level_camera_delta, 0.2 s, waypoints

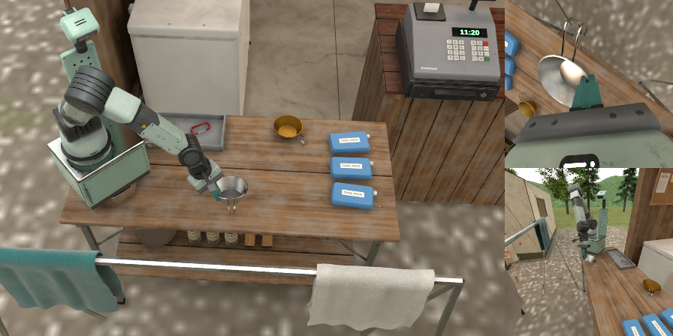R -104 1386 923, 32 95 -6, -75 22 -62, 2. Camera 1610, 0 80 60, 100 0 0

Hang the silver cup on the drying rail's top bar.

R485471470480502500498
